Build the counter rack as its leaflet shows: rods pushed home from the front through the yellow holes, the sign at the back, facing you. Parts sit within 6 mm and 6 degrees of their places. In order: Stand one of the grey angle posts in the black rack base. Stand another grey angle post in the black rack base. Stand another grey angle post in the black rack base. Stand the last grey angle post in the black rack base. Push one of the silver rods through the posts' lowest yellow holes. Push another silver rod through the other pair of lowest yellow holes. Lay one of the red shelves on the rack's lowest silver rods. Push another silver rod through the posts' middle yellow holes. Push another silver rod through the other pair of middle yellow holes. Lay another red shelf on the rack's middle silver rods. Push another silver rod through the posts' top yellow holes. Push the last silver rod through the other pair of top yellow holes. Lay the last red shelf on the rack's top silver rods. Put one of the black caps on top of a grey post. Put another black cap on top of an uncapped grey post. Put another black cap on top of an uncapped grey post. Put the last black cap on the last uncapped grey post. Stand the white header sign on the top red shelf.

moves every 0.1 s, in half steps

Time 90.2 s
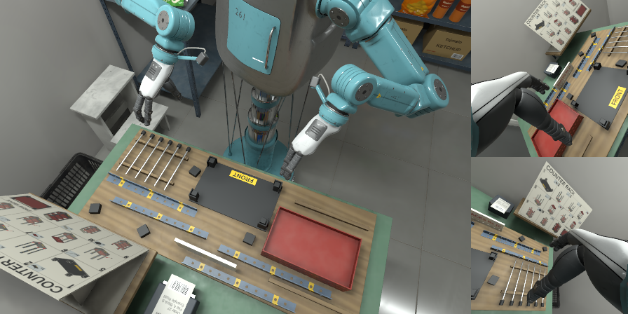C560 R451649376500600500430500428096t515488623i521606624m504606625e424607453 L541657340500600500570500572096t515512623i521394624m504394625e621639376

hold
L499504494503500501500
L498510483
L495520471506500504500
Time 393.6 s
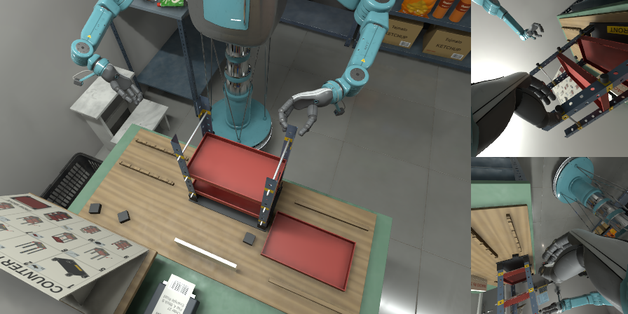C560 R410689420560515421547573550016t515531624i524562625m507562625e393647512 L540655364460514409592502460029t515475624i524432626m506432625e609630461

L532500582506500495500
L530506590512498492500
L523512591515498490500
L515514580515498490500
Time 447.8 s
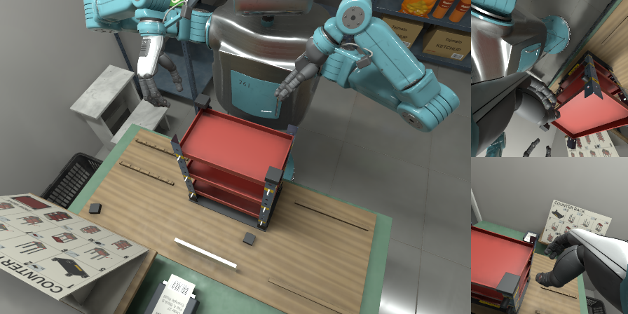C560 R458633371537590477444502417043t515518624i524576626m506576626e404623443 L530630371432546443503423436016t515469625i524438625m506438625e611627357

R418556452504528498500
R420564453504526498500
R421566454504526498500
R424568455504524498500
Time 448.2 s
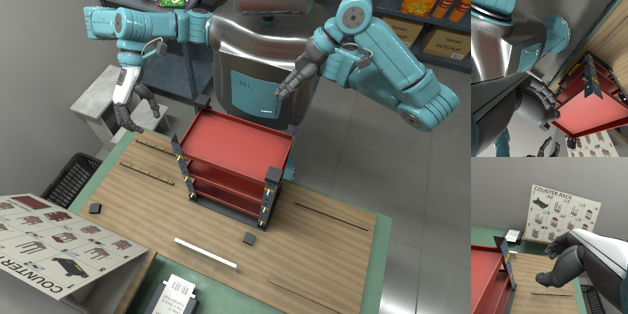C560 R441646361533590473430505429043t515518624i524576626m506576626e401631444 L530630371432546443503423436016t515469625i524438625m506438625e611627357

R425570457502524499500
R427574461502524499500
R426574463503524501500e494528501
R425576466501524502500e496526497
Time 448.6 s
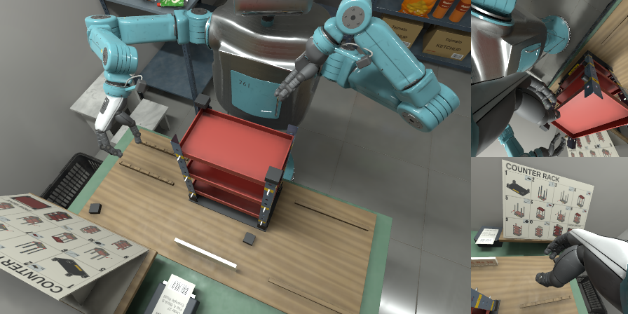C560 R425661352529591470419507442043t515518624i524576626m506576626e400638443 L530630371432546443503423436016t515469625i524438625m506438625e611627357

R426576468500524500500e496528497
R427580470500524500500
R426580472499524503500
R428580476499524503500
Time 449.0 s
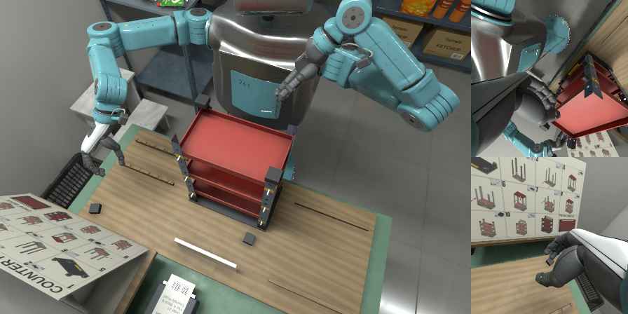C560 R409678346523591466410506457043t515518624i524576626m506576626e399645442 L530630371432546443503423436016t515469625i524438625m506438625e611627357

R428580478499524503500
R429582480499524503500
R429584484497524504500e504528487
R430586486497524504500
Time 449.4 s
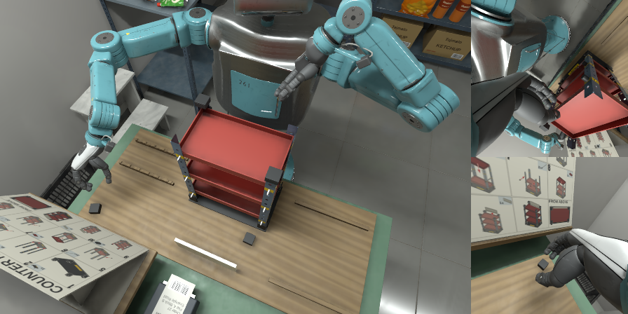C560 R394696341515591462404505473043t515518624i524576626m506576626e400652440 L530630371432546443503423436016t515469625i524438625m506438625e611627357

R434586488497524504500
R437588491497524504500
R447580493496520504500
R462570495497516504500
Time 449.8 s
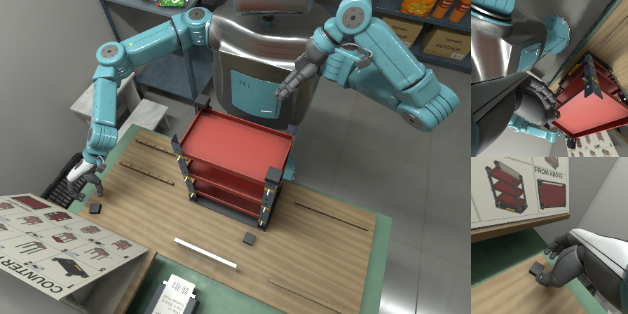C560 R381713339507591459401502488043t515518624i524576626m506576626e402660436 L530630371432546443503423436016t515469625i524438625m506438625e611627357

R479554497497510504500
R491538500e505512493
R498524501
hold
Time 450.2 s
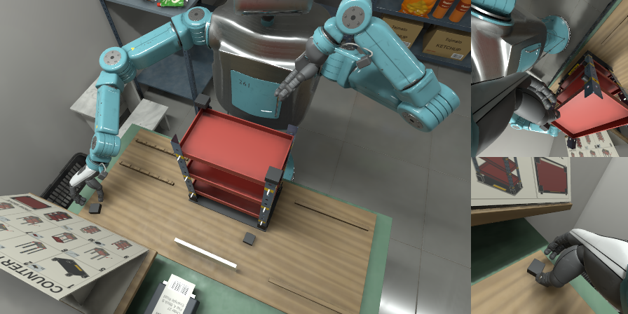C560 R379721339505591458400501491043t515518624i524576626m506576626e403663434 L530630371432546443503423436016t515469625i524438625m506438625e611627357

hold
hold
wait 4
R500506496
R500516491
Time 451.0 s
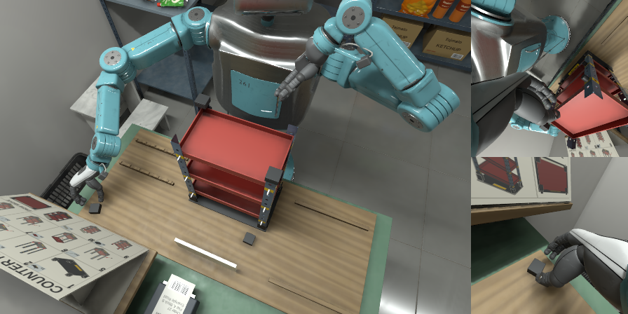C560 R379721339505590458400501491043t515518624i524576626m506576626e404664434 L530630371432546443503423436016t515469625i524438625m506438625e611627357

R502526486500502500500
R503532483
R501528484
R501520488
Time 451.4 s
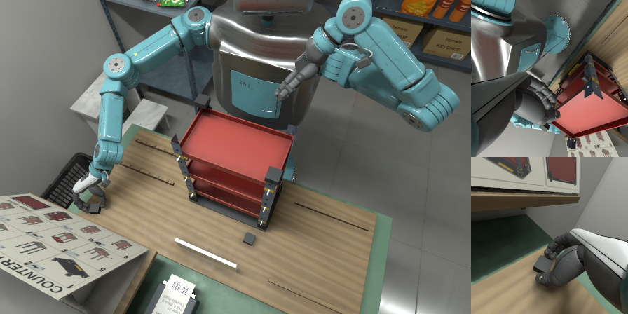C560 R380727336504590458400501492043t515518624i524576626m506576626e407667429 L530630371432546443503423436016t515469625i524438625m506438625e611627357

R500510496
hold
hold
Rt500504500i500496500m500498500
Rt500506500i500494500m500496500
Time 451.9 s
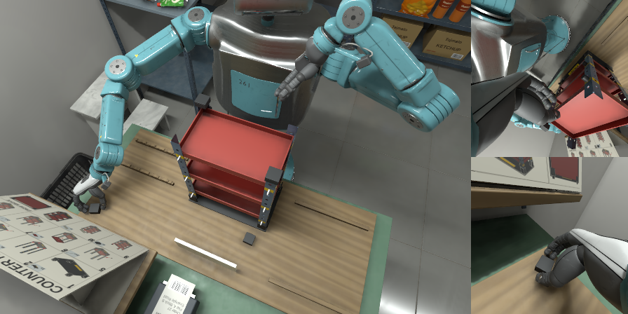C560 R379727335504590458400501492042t515519624i524575626m506575625e407667429 L530630371432546443503423436016t515469625i524438625m506438625e611627357

Ri500494500
Rt500505500i500494500m500496500
Rt500504500i500494500m500496501
Rt500499500i499498500m500496501
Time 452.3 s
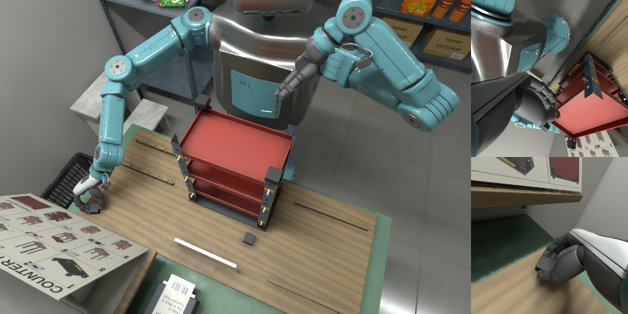C560 R379728335504590457400501492031t515524625i525569626m506572625e407667429 L530630371432546443503423436016t515469625i524438625m506438625e611627357

Rm500495500
Rm500494500
Rm500494500
Rm500495500
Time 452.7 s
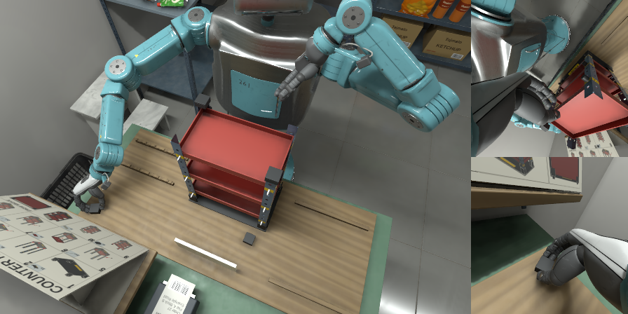C560 R379727335504590457400500492031t515522625i523568626m507567626e407667429 L530630371432546443503423436016t515469625i524438625m506438625e611627357

Rt501505499i500496499m500499499
Rt501512498i500494498m499497498
Rt501517496i499492498m499494497
Rt501517496i499492498m499493498
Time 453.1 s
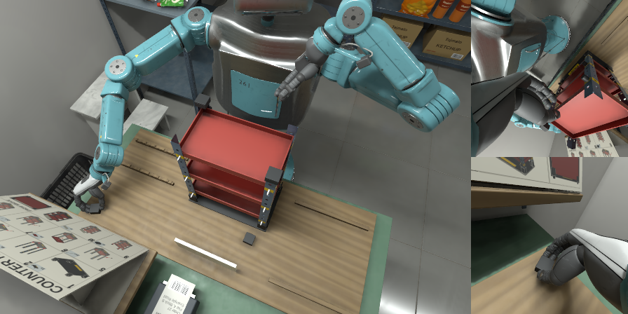C560 R380728335504590457400501492028t515524624i524566625m507566625e407667429 L530630371432546443503423436016t515469625i524438625m506438625e611627357

hold
Ri499491498
hold
hold
Rt504515497m500494498
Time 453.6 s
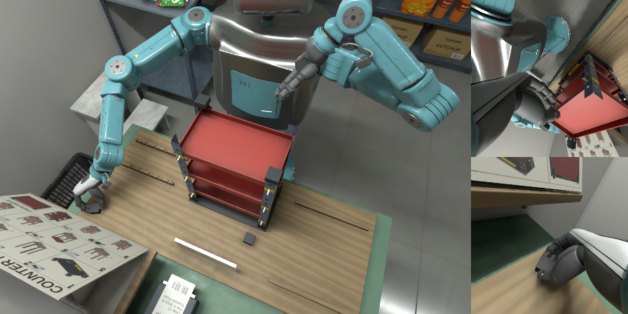C560 R380728335504590457400501492027t514524624i524566625m506566625e407667429 L530630371432546443503423436016t515469625i524438625m506438625e611627357

hold
Rt505515497
Rt503515497
Rt502515496
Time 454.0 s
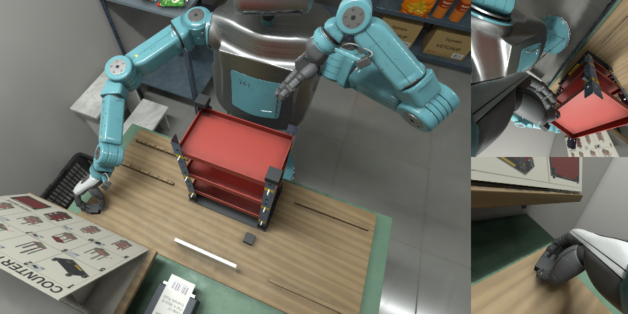C560 R380728335504590457400501492027t517524624i524567626m507566625e407667429 L530630371432546443503423436016t515469625i524438625m506438625e611627357

Rt500515496i499493498
hold
hold
hold
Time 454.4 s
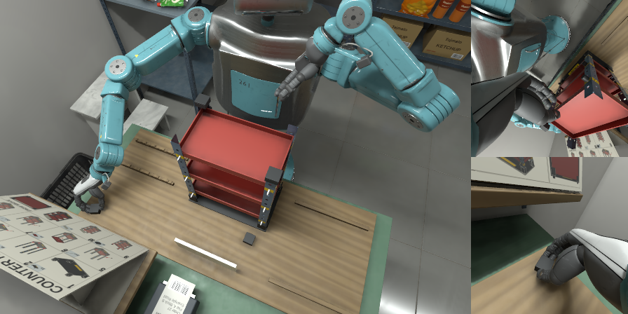C560 R380728335504590457400501492027t516524624i524567626m507566625e407667429 L530630371432546443503423436016t515469625i524438625m506438625e611627357

R500492500
R501478502
R501456502
R505440502501500502500
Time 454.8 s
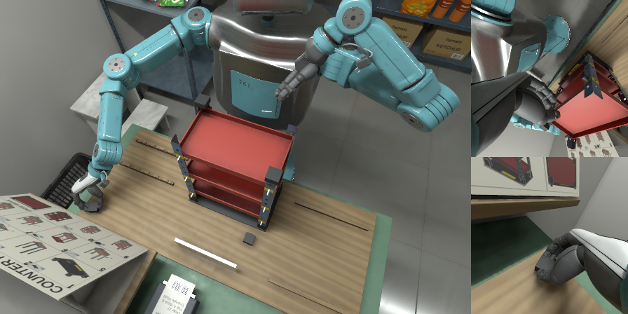C560 R380723335504590458400501492027t516525624i524567626m507566625e406665430 L530630371432546443503423436016t515469625i524438625m506438625e611627357

R516424496501496502500e489460505
R528414493503490501500
R542406490502482499500
R553402489502478499500
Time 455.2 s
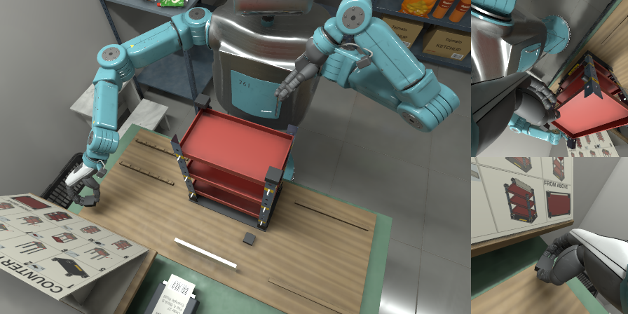C560 R386706334506591459401500485027t516525624i524567626m507566625e404657431 L530630371432546443503423436016t515469625i524438625m506438625e611627357

R562402489504476498500
R568406488504474498500e501454497
R572408491501474497500
R573410495501474497500
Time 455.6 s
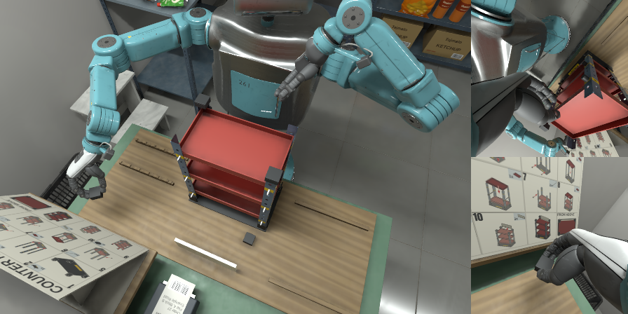C560 R400685332514591462405501468027t516525624i524567626m507566625e404648431 L530630371432546443503423436016t515469625i524438625m506438625e611627357

R574412496501472497500
R575414498501472497500
R577414502501472497500e510460493
R579414505500472500500e512458492
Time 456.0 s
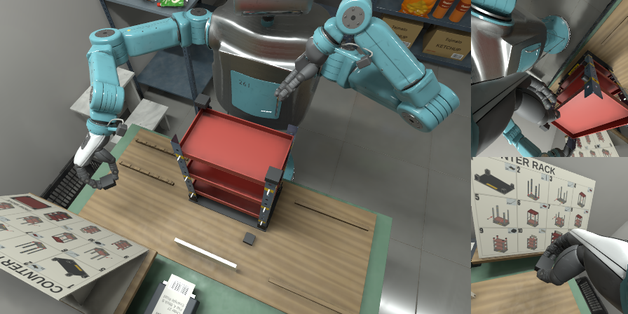C560 R416667333523591466414503449027t516525624i524567626m507566625e406641430 L530630371432546443503423436016t515469625i524438625m506438625e611627357

R578416508500472500500e513462491
R579418510499472498500e515460490
R581418513499472498500
R582420517497472499500
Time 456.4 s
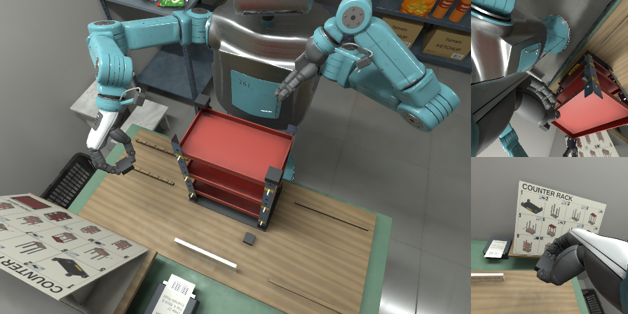C560 R433649335529591471426502433027t516525624i524567626m507566625e409632428 L530630371432546443503423436016t515469625i524438625m506438625e611627357

R583422519498470501500
R582424521498470501500
R584428525497468499500
R584434525497468499500
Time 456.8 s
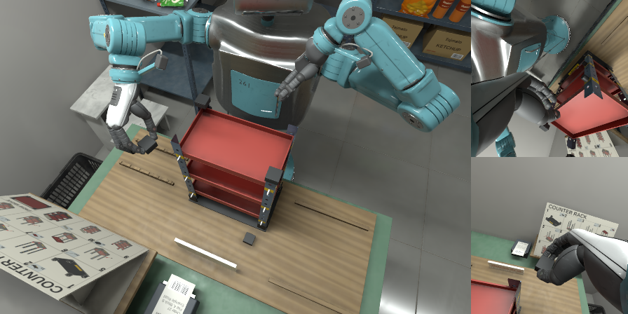C560 R451633340535591476442500418027t516525624i524567626m507566625e413625426 L530630371432546443503423436016t515469625i524438625m506438625e611627357

R574450523498470501500
R562472520498474501500
R538504514500482500500
R520526508500490500500e491512504
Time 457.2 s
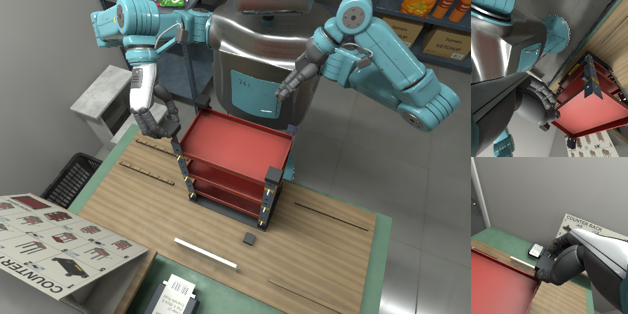C560 R464627345538591482458499409027t516525624i524567626m507566625e416623424 L530630371432546443503423436016t515469625i524438625m506438625e611627357

R505534502e487514509
R502528499
R500516500
hold
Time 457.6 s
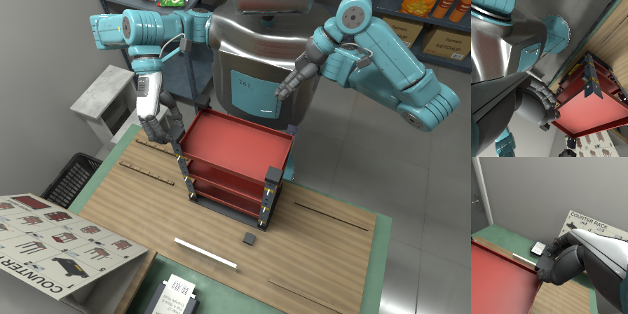C560 R465633345538591482460499408027t516525624i524567626m507566625e414625425 L530630371432546443503423436016t515469625i524438625m506438625e611627357

hold
hold
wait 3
R500504500497498499500
R499508498497494499500
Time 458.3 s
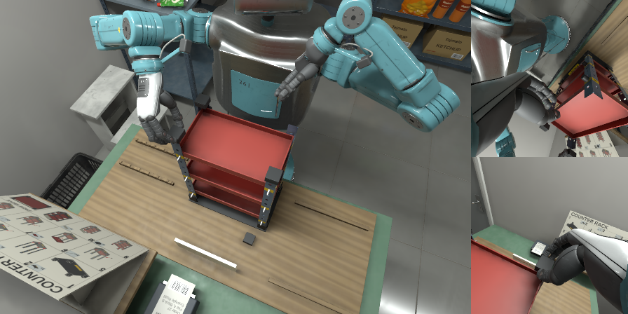C560 R465633345539590482461498408027t516525624i524567626m507566625e414626425 L530630371432546443503423436016t515469625i524438625m506438625e611627357

R497510499496492500500
R497512499496492500500
R498508501
R498506501
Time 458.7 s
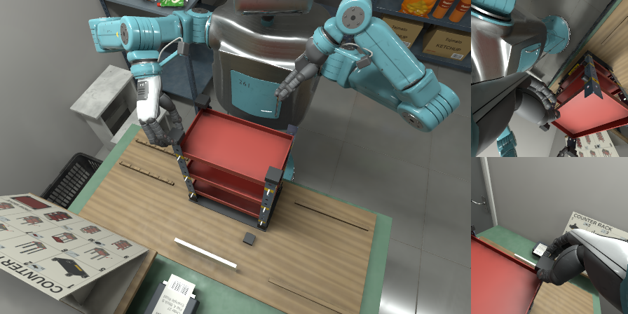C560 R464635345539590482465496406027t516525624i524567626m507566625e412628426 L530630371432546443503423436016t515469625i524438625m506438625e611627357

R500506500
R500510500
R500512500
R500512500
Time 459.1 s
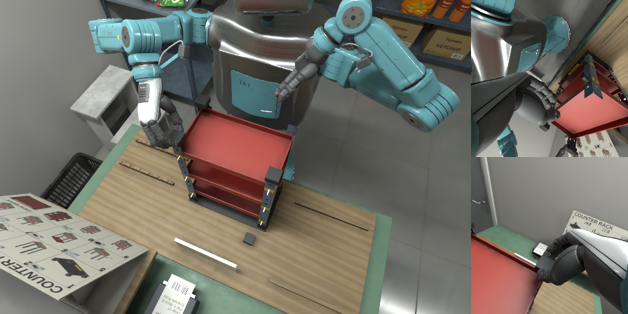C560 R465637345539590482465496406027t516525624i524567626m507566625e411629426 L530630371432546443503423436016t515469625i524438625m506438625e611627357

R500512500
R500512500
R500512500
R500510500
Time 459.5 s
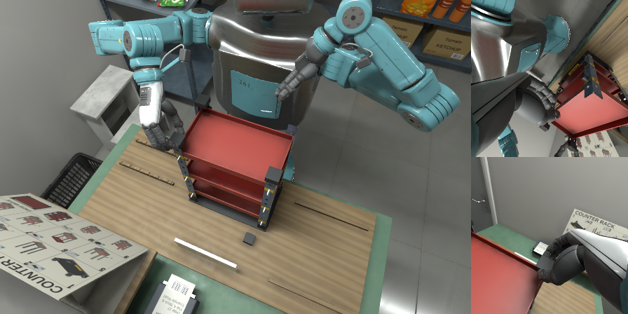C560 R465640345539590482465496406027t516525624i524567626m507566625e411630426 L530630371432546443503423436016t515469625i524438625m506438625e611627357

hold
hold
hold
Rt501507498i500496499m500497499 L496502491503500501500t500505500i500494500m500495500
Rt499500500i500499500m500499500 L488502481506498504500t500511500i500488500m500489500
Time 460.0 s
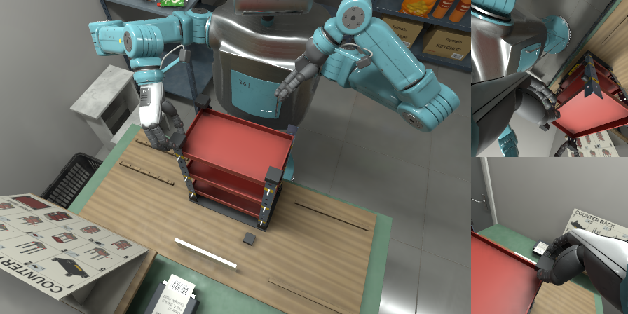C560 R465640345539590482465496406028t516525624i524567626m507567625e410631426 L529630371432546443503424435018t515470625i524437625m506437625e611627357

Rt500499500i500501500m500501500 L479502468513498507500t500512500i500487500m500488500
Rt500499500i500502500m500502500 L473502455519496511500
Rt500498500i500503500m500503500 L465504439526492512500
R500500500t500498500i500503500m500503500 L460504428530488510500
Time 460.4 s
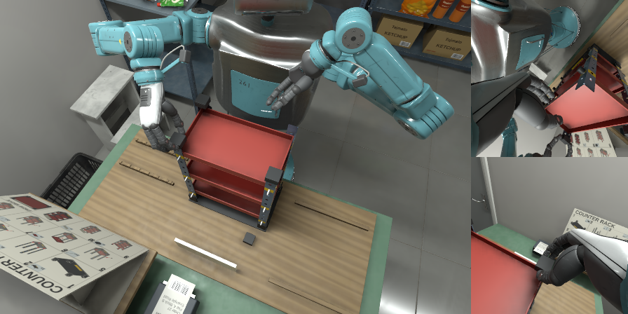C560 R465640345539590482465496406032t516522624i524570626m507569625e410631426 L524631362430549447510434426042t514481625i524424625m506425625e610632355

R496492500t500494500i500507500m500507500 L458506425531484509500
R490482503t499496500i500505500 L459508427531482509500
R486468507 L460508428530480507500
R484462508 L462506429530478505500
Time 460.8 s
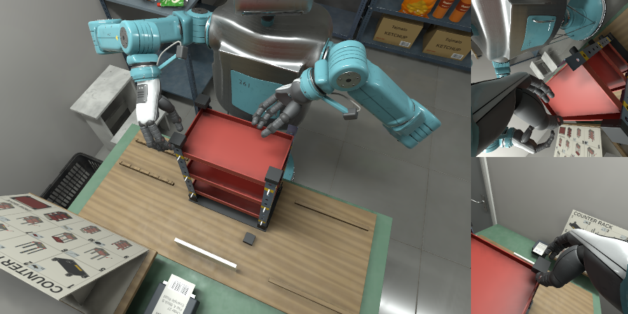C560 R463637346539590482465496406043t515518624i524575626m507575625e410630427 L515633346433556451523454415042t514482625i524424625m506425625e604636351

R486466507m499500500 L462510429529476504500
R489476505m499500500 L465512430529474504500
R495488503 L465516430529474504500
R498494501 L465520430528472502500
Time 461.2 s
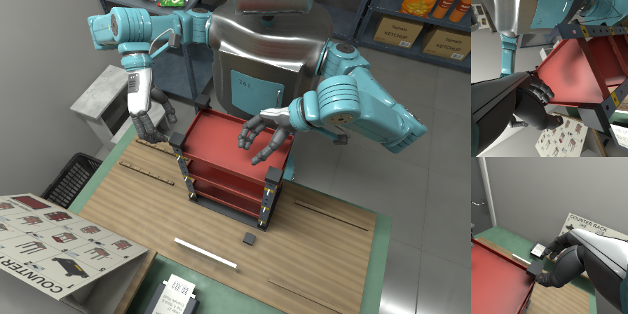C560 R461631347539590482465496406043t515518624i524576626m506576625e411627428 L508636331440566454540474412042t514482625i524424625m506425625e596638349

L466526432527472500500
L469530433525472501500
L472540436524472499500
L474550439525472496500
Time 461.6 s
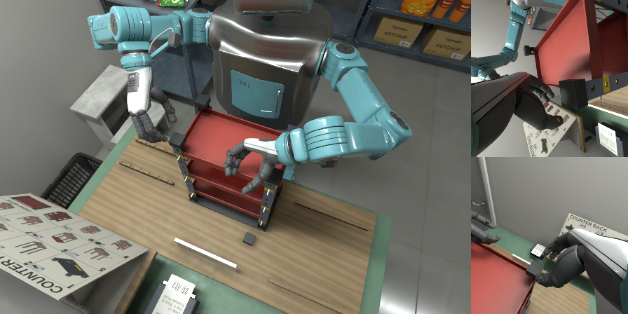C560 R461631347539590482465496406043t515518624i524576626m506576625e411627428 L502643317450575456557491418042t514482625i524424625m506425625e588639348

L477562445524472495500
L482574451525472492500
L490588458525474487500
L496598466525476487500
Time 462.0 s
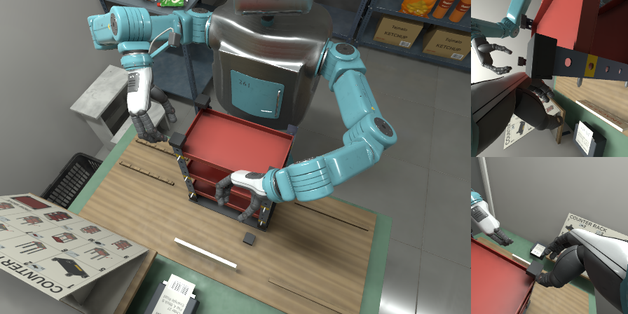C560 R461631347539590482465496406043t515518624i524576626m506576625e411627428 L499658306463585463572501430042t514482625i524424625m506425625e581644347

L504604478522478487500
L509606487522480487500
L515606495521482485500
L518608500523484484500
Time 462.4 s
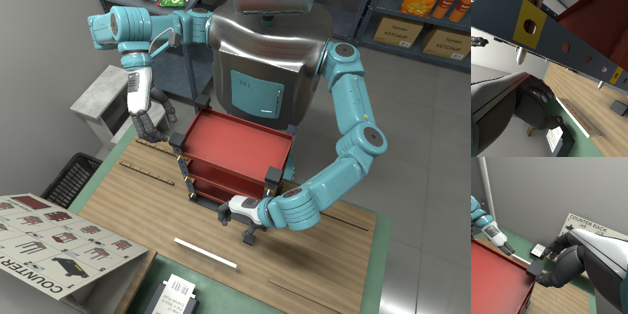C560 R461631347539590482465496406043t515518624i524576626m506576625e411627428 L501681303477594474582504442042t514482625i524424625m506425625e580652346

L522606504523484484500
L524604508522484482500
L526600512521484480500
L526594516522486482500
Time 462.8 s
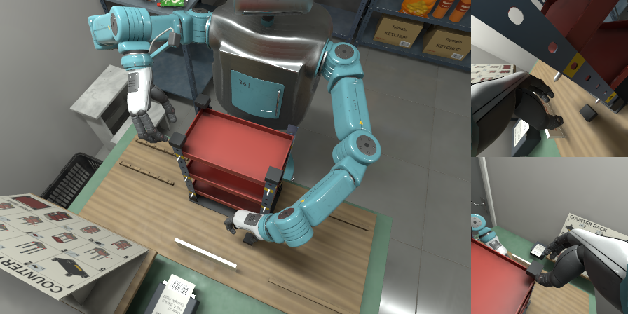C560 R461631347539590482465496406043t515518624i524576626m506576625e411627428 L507704305491599489588502453042t514482625i524424625m506425625e579661347

L523580515519490484500
L519564511514494488500
L509544504508496494500
L503530501
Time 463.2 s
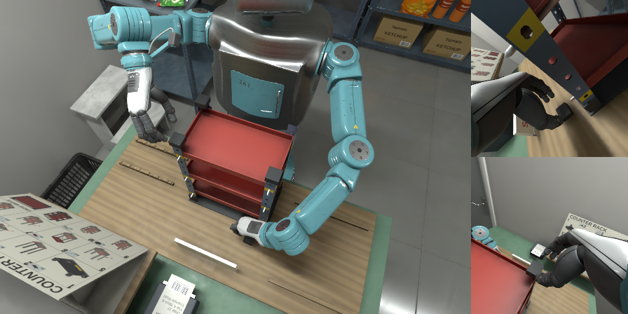C560 R461631347539590482465496406043t515518624i524576626m506576625e411627428 L511718308500600500591500458042t514482625i524424625m506425625e578666348

L500514500
hold
hold
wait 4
L500508500
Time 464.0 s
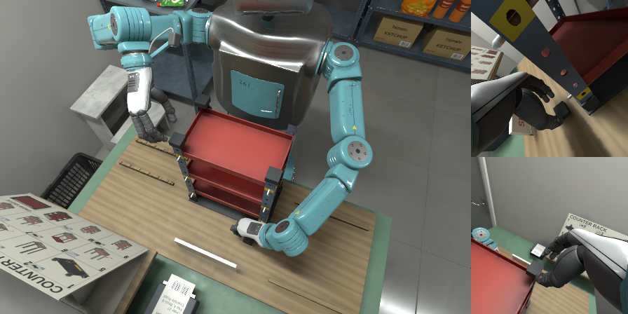C560 R461631347539590482465496406043t515518624i524576626m506576625e411627428 L511720308500600499591499458042t514482625i524424625m506425625e578667348

L500518500
L498530501
L498534501
L500532500
